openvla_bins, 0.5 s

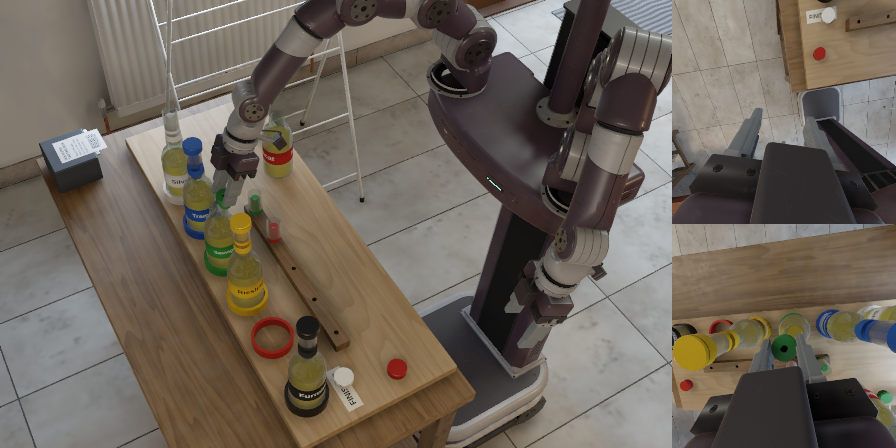R -228 -61 1619, -31 75 58, -58 -64 52, 34. L 317 172 1357, -24 64 73, -17 -77 62, 60. Base. Camera 1478, 4 -64 -77

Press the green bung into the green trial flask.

116 125 133 128 136 138 66 128 128 128 128 128 128 163 128 128 128
